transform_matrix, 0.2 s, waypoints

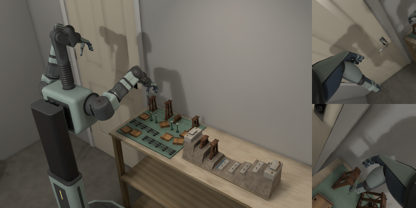R 668 -58 1004, 0 0 -100, 100 -7 0, 70, tips 13 -2 104, 20 80 105, 5 80 105, -8 34 55. L 483 329 1308, 0 0 -100, -100 0 0, 81, tips 13 10 103, 18 -89 104, 3 -89 105, -11 -90 102. Base. Camera -827 -1264 2092, 67 53 -52, 59 -81 -6
right matrix: 0.068 0.998 0.001 0.668 0.998 -0.068 -0.003 -0.058 -0.003 0.001 -1.000 1.004; gripper: 0.070; thumb: 0.013 -0.002 0.104; index: 0.020 0.080 0.105; middle: 0.005 0.080 0.105; ring: -0.008 0.034 0.055
left matrix: 0.000 -1.000 -0.001 0.483 -1.000 0.000 -0.001 0.329 0.001 0.001 -1.000 1.308; gripper: 0.081; thumb: 0.013 0.010 0.103; index: 0.018 -0.089 0.104; middle: 0.003 -0.089 0.105; ring: -0.011 -0.090 0.102
base: 0.000 0.000 0.000

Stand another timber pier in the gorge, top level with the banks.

right matrix: 0.068 0.998 0.006 0.670 0.998 -0.068 0.000 -0.058 0.000 0.006 -1.000 0.997; middle: 0.005 0.081 0.105; ring: -0.008 0.034 0.056
left matrix: 0.000 -1.000 -0.001 0.482 -1.000 0.000 -0.001 0.328 0.001 0.001 -1.000 1.309
